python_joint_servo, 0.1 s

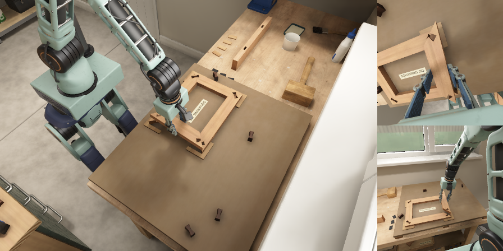R joints -9 19 -5 119 15 42 -3, 443 70 115, 1 14 -99, -6 -99 -14, 46. Torso joints 403. Base. Camera 754 -329 864, -31 46 -83, 83 55 0
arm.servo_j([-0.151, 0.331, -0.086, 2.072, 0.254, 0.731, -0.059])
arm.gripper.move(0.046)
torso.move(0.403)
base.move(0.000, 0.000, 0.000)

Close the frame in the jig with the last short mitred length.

arm.servo_j([-0.135, 0.354, -0.071, 2.083, 0.249, 0.712, -0.130])
arm.gripper.move(0.035)
